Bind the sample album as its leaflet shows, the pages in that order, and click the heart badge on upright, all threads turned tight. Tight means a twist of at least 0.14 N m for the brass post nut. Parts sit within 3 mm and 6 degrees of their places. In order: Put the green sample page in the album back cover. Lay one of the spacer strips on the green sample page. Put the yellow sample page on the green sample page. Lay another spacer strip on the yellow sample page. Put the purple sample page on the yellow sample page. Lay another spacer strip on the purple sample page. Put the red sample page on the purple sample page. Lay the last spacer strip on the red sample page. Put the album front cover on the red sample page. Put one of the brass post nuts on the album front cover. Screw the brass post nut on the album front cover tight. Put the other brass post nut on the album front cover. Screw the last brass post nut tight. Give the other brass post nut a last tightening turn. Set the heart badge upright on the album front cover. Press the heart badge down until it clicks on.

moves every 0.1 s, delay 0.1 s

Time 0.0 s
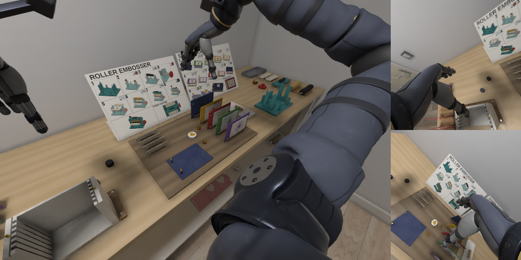C541 R502545372500600500421500562096t515488623i521606624m504606625r487607622l472604602e590525326 L420545313500600500579500438096t515512623i521394624m504394625r487393622l472396602e402515228 E448541

hold
B500500502
B500500508
B500500517
B500500527
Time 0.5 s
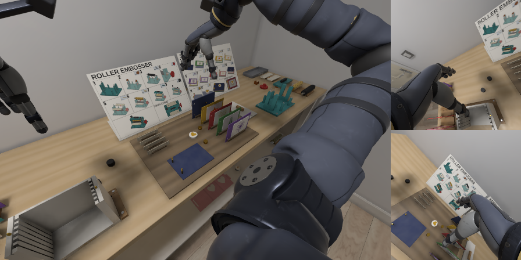C541 R502545372500600500421500562096t515488623i521606624m504606625r487607622l472604602e589525326 L420545313500600500579500438096t515512623i521394624m504394625r487393622l472396602e402515228 E448541

R498500499 L499500499 B500500535
B500500542
L499500499 B500500549
R499499500 B500500556
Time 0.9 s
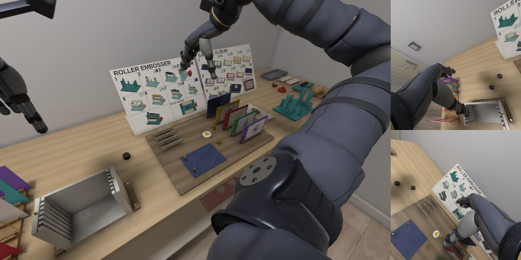C541 R502545371500600500421500562096t515488623i521606624m504606625r487607622l472604602e589525326 L420545313500600500579500438096t515512623i521394624m504394625r487393622l472396602e402515228 E448541

L499500499 B500500563
B500500568
R499500499 B500500573
B500500576
